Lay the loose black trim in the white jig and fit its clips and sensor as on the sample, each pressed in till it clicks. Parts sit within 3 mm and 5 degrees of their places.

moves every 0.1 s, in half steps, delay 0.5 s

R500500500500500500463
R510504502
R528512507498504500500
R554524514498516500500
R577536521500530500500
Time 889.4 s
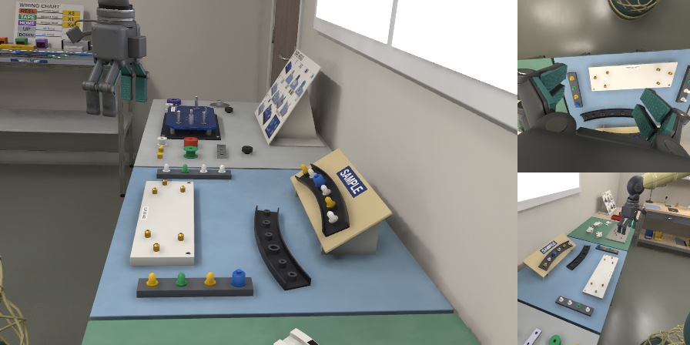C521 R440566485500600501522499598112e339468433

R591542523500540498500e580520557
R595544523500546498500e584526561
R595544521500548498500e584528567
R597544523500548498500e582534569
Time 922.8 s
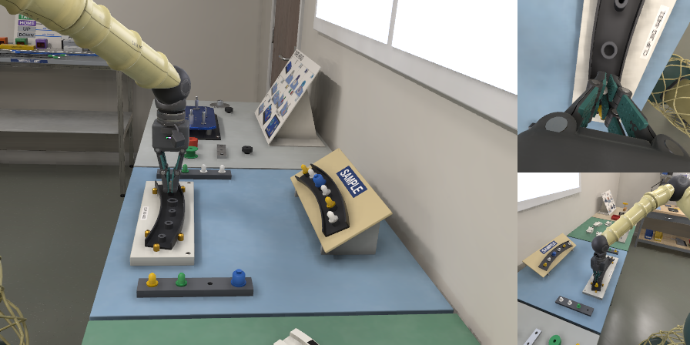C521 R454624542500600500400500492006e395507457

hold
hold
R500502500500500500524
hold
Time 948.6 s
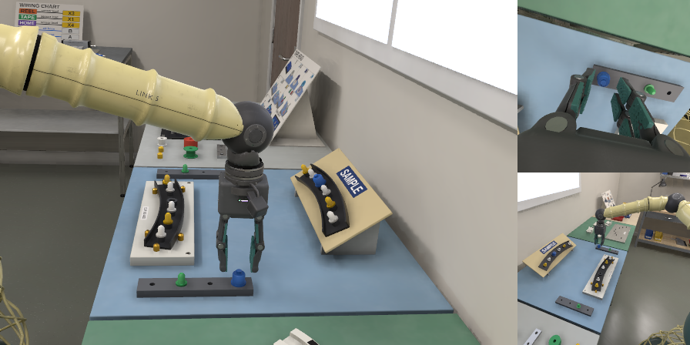C521 R498624454499600500400499492040e389531421

hold
R500500500500500500471
hold
hold
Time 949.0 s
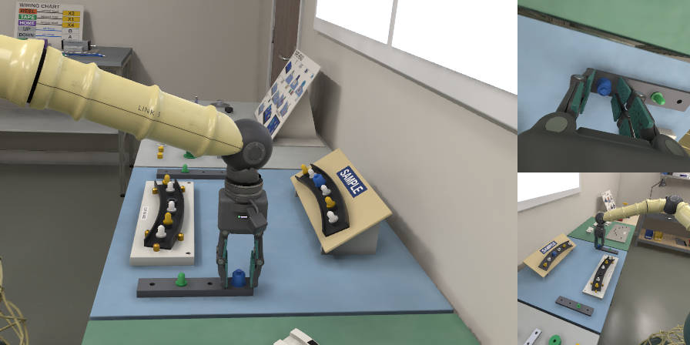C521 R498629454500600500400500492040e390532421

hold
hold
hold
R500490502
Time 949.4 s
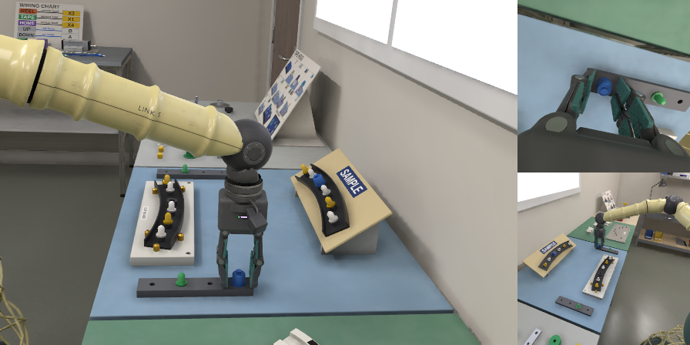C521 R498629454500600500400500492021e390532421

R500472502e496494498
R496448508e490480498
R489428518e484462501
R477428539e484454505
R462452569e486458508
R455476585e490462512
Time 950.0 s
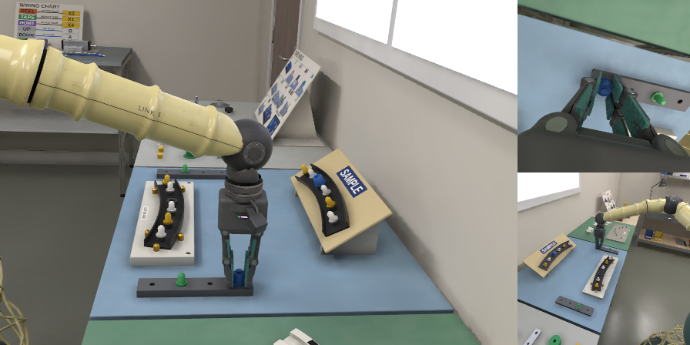C521 R498628454500600500400500492020e390532422

R453492590e493468516
R449498592e497472518
R449500592e499474520
R449500592e501474524
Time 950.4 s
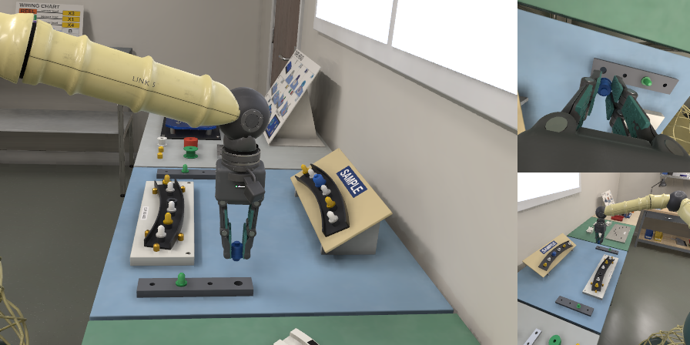C521 R495614460500600500400500492020e385522422

R449500592e503476528
R451500592e505478530
R451500592e509478534
R449500592e509476536
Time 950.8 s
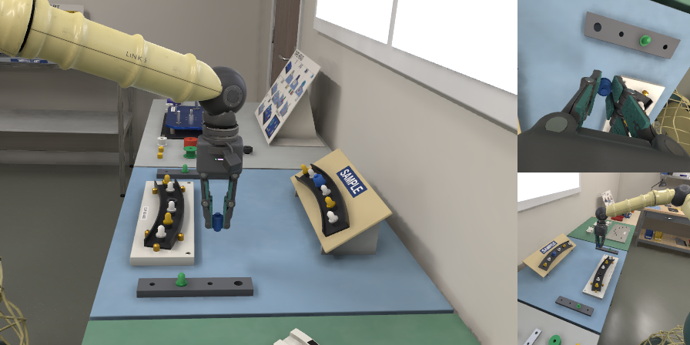C521 R484612480500600499400500492020e384515426

R449500592e509476540
R451502590e511480542
R453508586e513486542
R462518569e515494537
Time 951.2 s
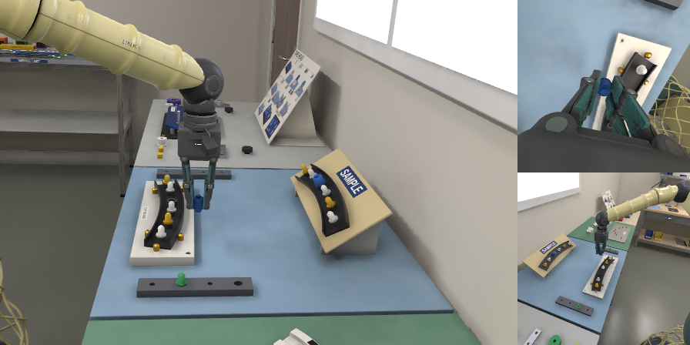C521 R473612500500600499400500492020e385509433

R477530539e515504523
R491528516e512510510
R498520504e508510502
R500508500
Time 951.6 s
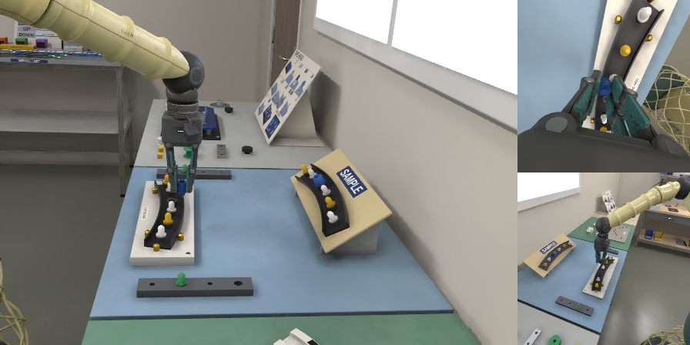C521 R462612521500600499400500492020e387505442

R500502500
hold
hold
hold
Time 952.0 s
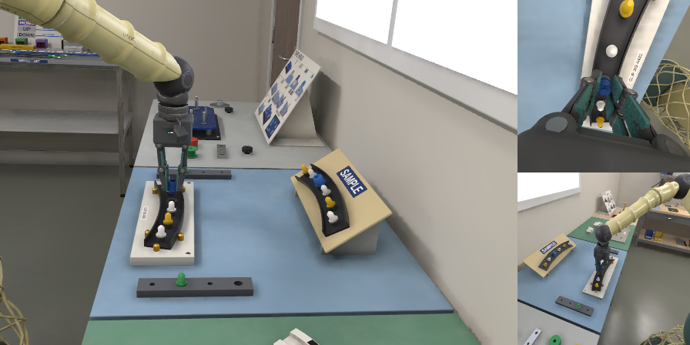C521 R457618528499600500400499492020e390506446

R498506502
R496514502
R496516502
R498512502
R500512502
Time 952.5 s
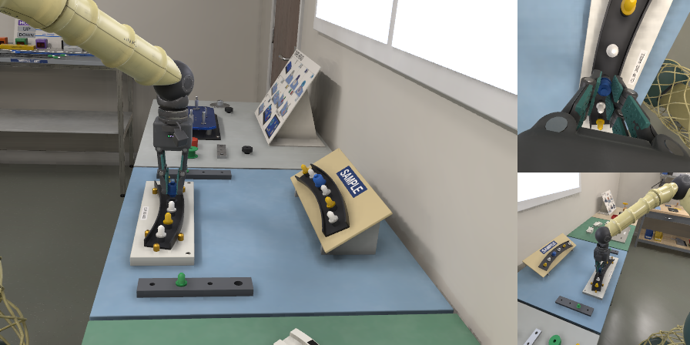C521 R457619528500600500400500492020e390506446

R500514500
R500514500
R498514500
R498520500
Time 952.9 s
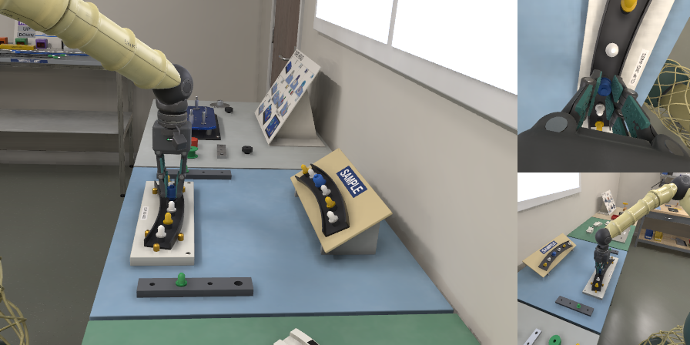C521 R457621529500600500400500492020e391507446

R500526500
hold
R498522500
R498514500
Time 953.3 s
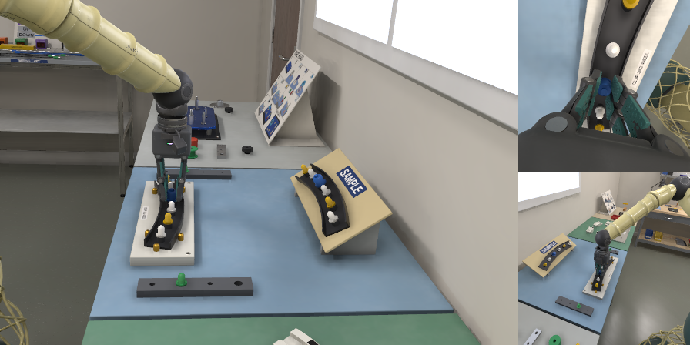C521 R457623529500600500400500492020e391507447

R498508500e502510496
R498506500
hold
hold
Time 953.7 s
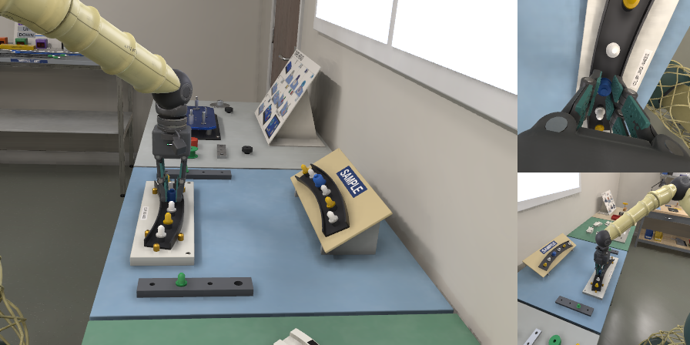C521 R457623529500600500400500492020e391507447

R500500500500500500500
hold
hold
hold
